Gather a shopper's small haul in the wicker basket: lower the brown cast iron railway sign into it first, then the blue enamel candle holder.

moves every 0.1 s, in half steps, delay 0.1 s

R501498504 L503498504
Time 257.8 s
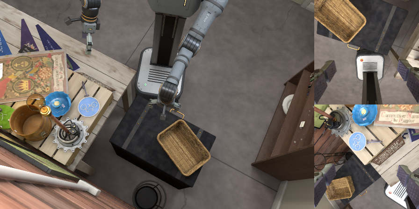C570 R434778415478590463471530591106e410751504 L527815353500600500401500515106e557785425

R501492504 L503492504
R503478504e500482500 L503478504e502476498
R503460506e500464500 L502460502e502458498
R503448506e500450498 L504448501e502444498
R503450506e500450498 L505448503e502444498
R503462504e500462498 L505460503e502456498
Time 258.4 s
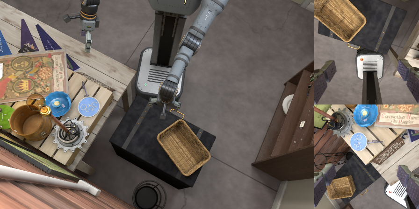C570 R434771415478590463471530591106e410744504 L527809353500600500401500515106e557778425

hold
hold
hold
hold
hold
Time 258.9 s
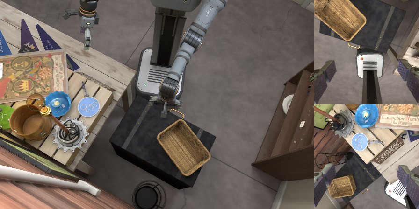C570 R434768414478590463471530591106e410741504 L527806353500600500401500515106e557775425

hold
R507508503501500496479 L505506503498508502460
R510522496504498487500 L507516505497518507460
R513546490508500476500e499524494 L509530505498528511460
R514570486511502468500e499520494 L511538506496536513460
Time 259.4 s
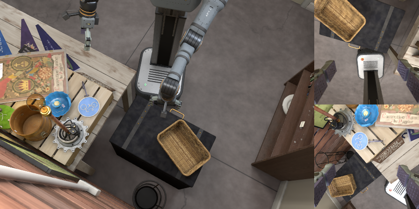C570 R435770414482591464472530591101e410744503 L527807354498600499402498521100e557778426

R504596489518508461500e500514500 L509544507494540513460
R495618495523514456500e499546496 L509546509492542513460
R481630507527518455500e502556498 L510546511492542513460
R472638517527522455500 L508544513492544513473
R466638526527524457500 L508546515492544511500
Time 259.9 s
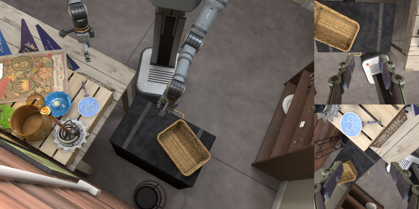C570 R434793412509597479488522597085e410751502 L529817355488599497413491549031e561787431

R463636534526526459500 L508544515492542511500
R460632543522528460500 L511544516492542511500
R457630549518528463500 L511544516490542514500
R457624558516530463500 L511544516490542514500
R456620566512532464500 L509546519490542514500
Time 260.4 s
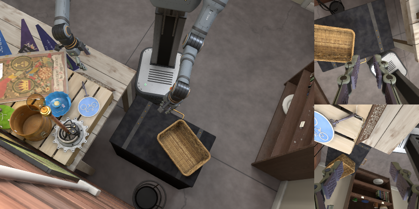C570 R425823418536593491512505599085e412762505 L530827357478597496434488574026e565796436

R458616576510534464500 L509546519490542514500
R459610584509534466500 L509546519490542512500
R464602593505536467500 L511544518490542512500
R470598602503540471500 L511544520490542512500
R475594607502546475500 L511544520490542514500
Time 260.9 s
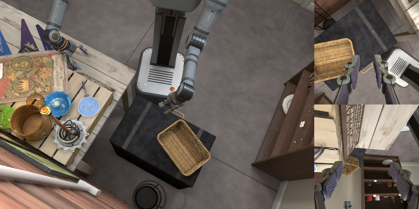C570 R416848435558580485536492593085e414767512 L532837361468595498462489592026e569802440

R479590609503552481500 L509544521490542514500
R483588592500558490500 L511544520490542514500
R484586565500564500500 L512544522490542514500
R488580524498568511500 L512544522488542514500
R488572486497568517500 L512542522488540512500
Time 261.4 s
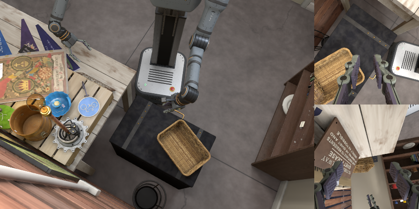C570 R411868454554574461569487571085e417767521 L534847365458591503493494600026e575806443

R487558458495560519500 L509536519489534510500
R484542442493552517500 L508528515493526507500
R487526443492538515500 L504516510497516505500
R491514455494526511500 L503506506
R497504472
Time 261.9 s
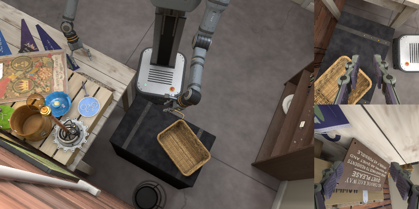C570 R408879445526577441592498539085e423777526 L535854368454588507514500599026e577807444

hold
R502496498
hold
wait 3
R505494503 L505496503
hold
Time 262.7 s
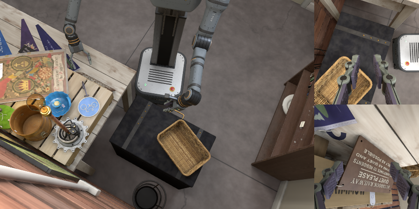C570 R408880442522577440593500535085e423777526 L535854368454588507515500599026e578807444

hold
R503496504
hold
hold
hold
R501502492502498500500
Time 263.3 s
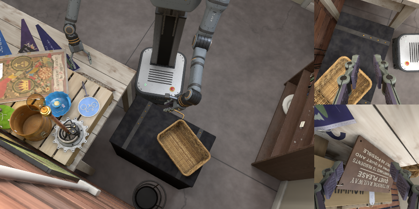C570 R408879443522577440593500535085e423777526 L535854368454588507515500599026e578807444

R501510480504496501500
R503526467504496501500
R507538458504496501500
R513548457504498501500
R518552459
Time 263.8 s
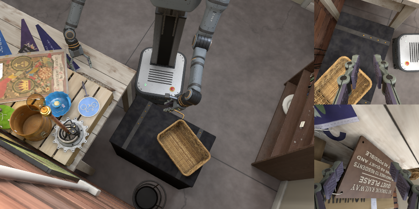C570 R408886436524578442592500538085e429789522 L535853368454588507515500599026e578807444

R519548465
R517544469
R512534476
R512524484500498502473
R506510501500496502500
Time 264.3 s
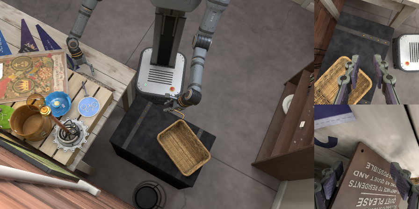C570 R411895429524579443592500538085e437800513 L535854368454588507515500599026e578807444

R504500522500490500463
R506494548500482500500
R511490567500474500460
R523490581500468500468
R534490584500466500460
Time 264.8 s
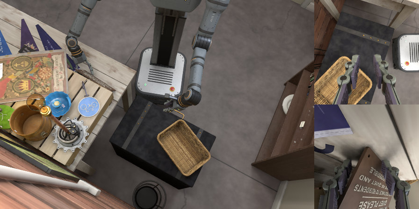C570 R413895438532579447586499551043e435797517 L535854368454588507515500599026e578807444

R539488579500470500500
R539488567500474500470
R534486549498484500500
R528488536
R522490525
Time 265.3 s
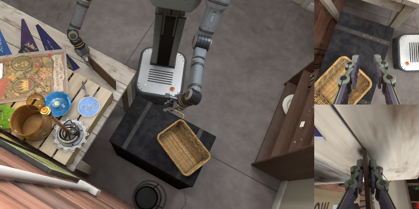C570 R420893451540579453576500565007e432792525 L535854368454588507515500599026e578807444

R514490512500500500500
hold
hold
hold
R502498502
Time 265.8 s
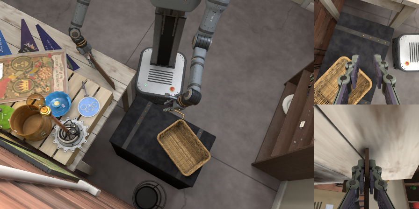C570 R422893452540579454576500565006e432790527 L535853368454588507515500599026e578807444

R502504502500500500510
R502506502500500500508
R502502502500500500500
hold
R500498502
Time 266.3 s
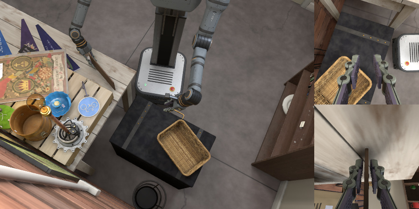C570 R422894452540579453576500565014e433792526 L535854368454588507515500599026e578807444

R502488500 L500498502
R506474497
R511450490
R517430483
R531418469495500497500
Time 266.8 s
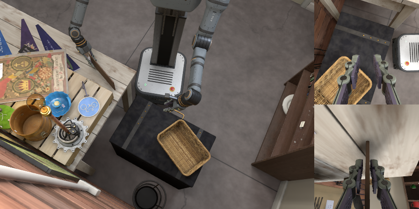C570 R423887450540579453576500565014e428785528 L535854368454588507515500599026e578807444

R544418456491500491500
R552432447486500488500
R550450447486500486500
R542468457486500488500
R529480469491500491500
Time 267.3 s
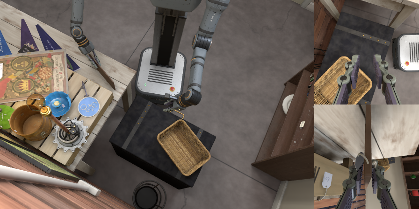C570 R432874440545572447576500565014e423777527 L535854368454588507515500599026e578807444

R518490485493500495500
R509494492
hold
R502498502500500500486
hold
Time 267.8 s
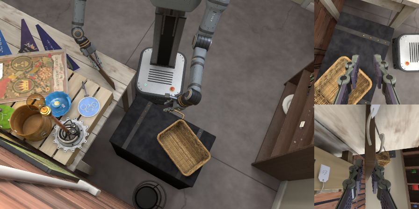C570 R434873438547569445576500565014e424779527 L535854368454588507515500599026e578807444

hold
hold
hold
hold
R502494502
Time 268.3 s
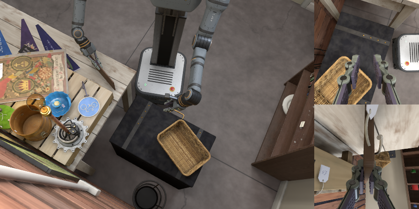C570 R434874438547570445576500565006e424779527 L535854368454588507515500599026e578807444

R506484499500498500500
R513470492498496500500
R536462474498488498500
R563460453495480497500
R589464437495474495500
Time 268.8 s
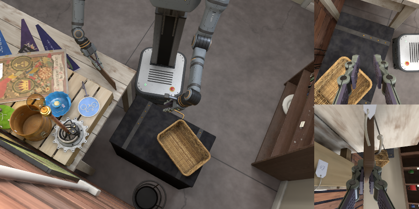C570 R438869434550569448572500569007e423778525 L535853368454588507515500599026e578807444

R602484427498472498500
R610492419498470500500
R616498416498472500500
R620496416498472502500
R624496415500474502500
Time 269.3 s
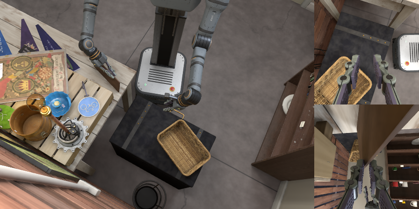C570 R460867418561568459556500583010e439801517 L535853369454588507515500599026e578807444

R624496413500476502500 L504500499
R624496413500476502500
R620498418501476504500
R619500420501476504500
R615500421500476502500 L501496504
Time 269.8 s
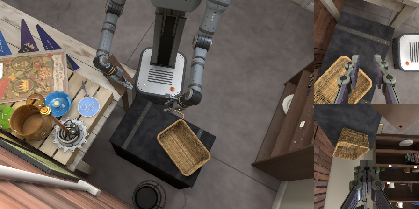C570 R486867400566570471540501592000e463817496 L535854368454588507515500599026e578807444

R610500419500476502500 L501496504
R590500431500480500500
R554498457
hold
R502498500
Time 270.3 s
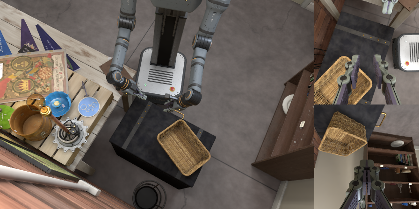C570 R502868387569570480528500596000e477816478 L535854368454588507515500599026e578807444

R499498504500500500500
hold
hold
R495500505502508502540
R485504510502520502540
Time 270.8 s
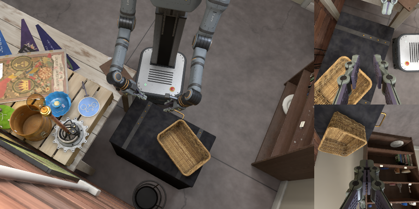C570 R502868387568570480529500596000e477816478 L535854368454588507515500599026e578807444

R471508521507536503540
R460512529509550503540
R451514534509560505540
R445516537511566504540
R441518538511570506540
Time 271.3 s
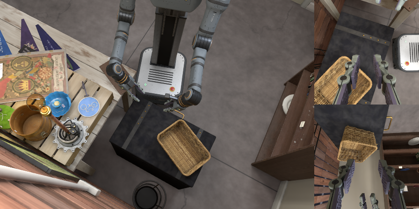C570 R493871392556574462561496579059e475819494 L535854368454588507515500599026e578807444

R439518538511572506529
R439518538509572505500
R438518541509572505500
R436518543509572505500
R432518543509572505500
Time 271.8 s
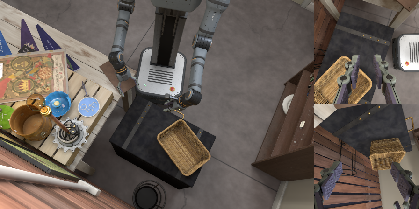C570 R480875401527579445593493537088e475818512 L535854368454588507515500599026e578807444

R430518542509572503500
R430518542509572503500
R428520544507572503500
R428522544505572505500
R428524546505572505500
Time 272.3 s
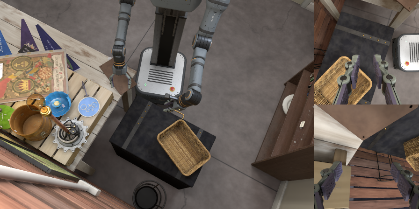C570 R465879410496582443599494485088e477816521 L535854368454588507515500599026e578807444

R428524546505574505500
R430524546505574505500
R433528547505574505500
R437532547505570503500
R444536542505564503500
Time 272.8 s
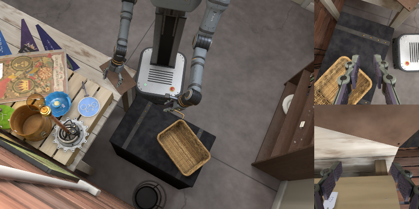C570 R450885419467584456577497437088e479816522 L535854368454588507515500599026e578807444

R460542531505548503500
R477546520505532503500
R489544510
R497536505
R501530504
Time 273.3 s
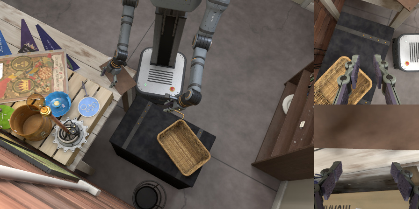C570 R444894423457584467561500421088e481817517 L535854368454588507515500599026e578807444

R503526504
R507516507
R514506510
R523500515500494500500
R529498516500486500500
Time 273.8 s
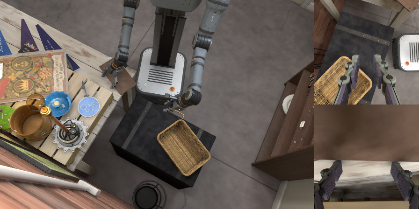C570 R446897424457584467561500421088e482818517 L535854368454588507515500599026e578807444

R537498518500474500500
R545500525500466500500
R551500526500462500500
R551500526500460500500
R551502526502460500500
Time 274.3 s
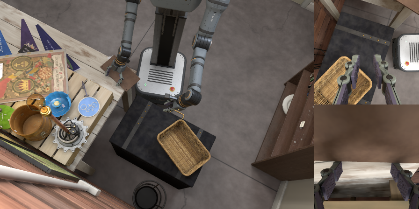C570 R454897428465583457577500436088e486815525 L535854368454588507515500599026e578807444

R551502528502462500500
R545504529504468499500
R534504525504474501500
R521494515
R509482507504492499500
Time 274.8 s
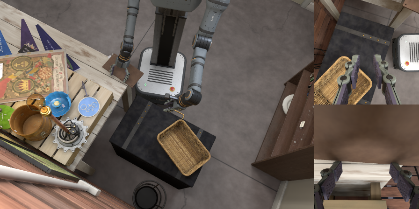C570 R462896431474583450589500454088e487812531 L535854368454588507515500599026e578807444

R504470501
R500464498
R500474500
hold
hold
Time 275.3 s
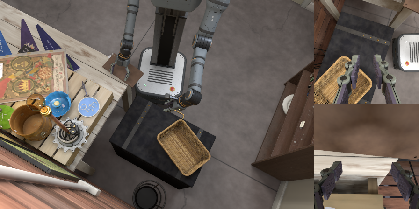C570 R463891431476584451589500455088e487812533 L535854368454588507515500599026e578807444

hold
hold
hold
R500500500
hold
hold
R500498500
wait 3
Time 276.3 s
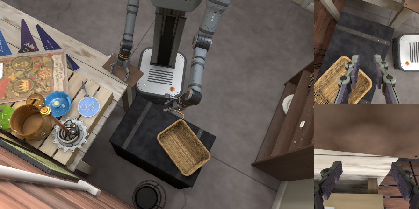C570 R462891431476584451589500455088e487812533 L535854368454588507515500599026e578807444

R506494509497500492463
R513490518493502483500
R523484529491504471500
R530482536488506461500
R533480539487508456500
R535482541486508454500
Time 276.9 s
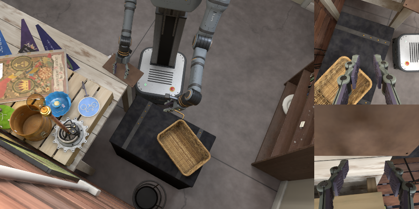C570 R466889436489584447587482453053e480807541 L535854368454588507515500599026e578807444

R535484541488508453500
R535486541489510455500
R533488541489512455500
R531488544491512455500
R529488544491514455500
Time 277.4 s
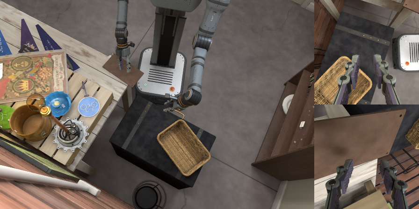C570 R473886444512579440572451450051e470799549 L535854368454588507515500599026e578807444

R525490544493516455500
R523490543495518454500
R523492541497518454500
R521494539499520456500
R517500540499522456500
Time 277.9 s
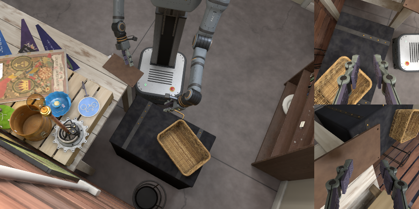C570 R479884453529569434545429446051e464792553 L535854368454588507515500599026e578807444

R510504535499522458500
R505512534499522458500
R497516529497524458500
R490520526495526458500
R482522525494528461500
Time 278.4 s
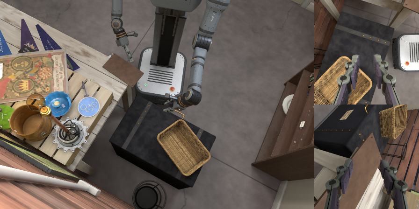C570 R480887460538558428511420441051e464792554 L535854368454588507515500599026e578807444

R476522524492528461500
R469522523488530463500
R463520522486530466500
R466516518489526471500
R472512515493520479500
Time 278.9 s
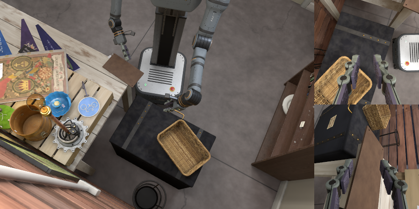C570 R474892465535542416477417449051e466797549 L535854368454588507515500599026e578807444

R485506508496512488500
R494502503497506494500
R500500502
hold
hold
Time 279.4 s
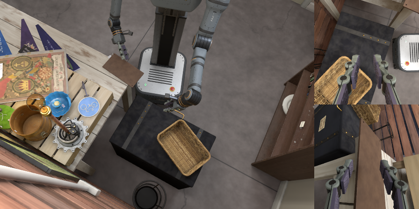C570 R471893466532537413467418453051e467799548 L535854368454588507515500599026e578807444

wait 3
R502498502
hold
hold
R501506492
R497512480
R495520466
R492524461
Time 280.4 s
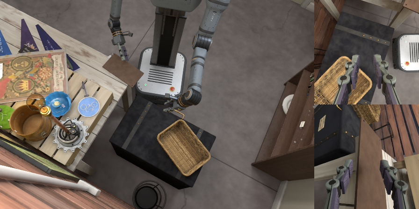C570 R470895464532536413467418453051e467801545 L535854368454588507515500599026e578807444

R492524463
R493516471
R497498482
R499480492
R500462498
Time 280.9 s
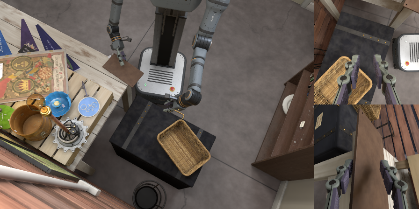C570 R469897458533537413467418453051e467804541 L535854368454588507515500599026e578807444

R500450498
R497442494500500500500
R497442492
R494448491
R497456492
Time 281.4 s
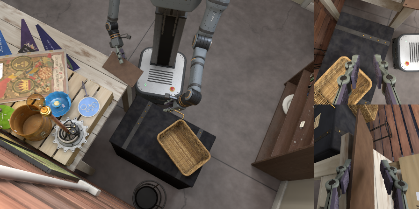C570 R468887456532538413467418452051e463797548 L535854368454588507515500599026e578807444

R499472494
hold
hold
R502496500498500500460
R502496500500500500460
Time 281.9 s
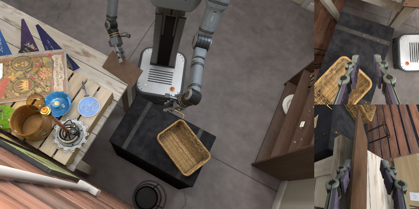C570 R468884456532537413467418453051e461795549 L535853368454588507515500599026e578807444

R502496500500500500460
R502496500500500500460
R502498500498500500460
hold
hold
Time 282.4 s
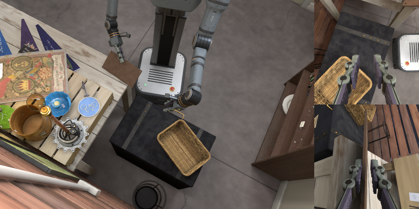C570 R468884456533537413468418453006e461795549 L535854368454588507515500599026e578807444

hold
hold
hold
hold
R500498500500502500500
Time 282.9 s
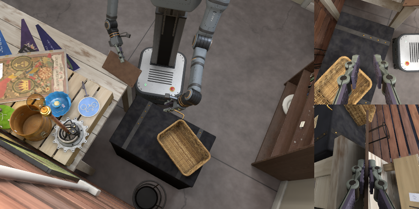C570 R468884456533537413468418453006e461795549 L535854368454588507515500599026e578807444

hold
hold
R497490494507502495500
R492484489516502489500
R487474482525502482500
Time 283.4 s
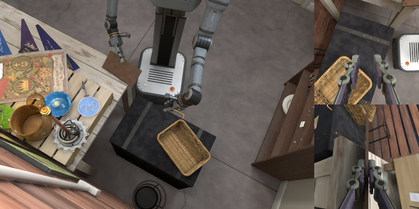C570 R468883455534540415466421450006e459794550 L535853368454588507515500599026e578807444

R484470476531502477500
R479468473536502474500
R479468469536502474500
R476470467538502474500
R476474465536502474500
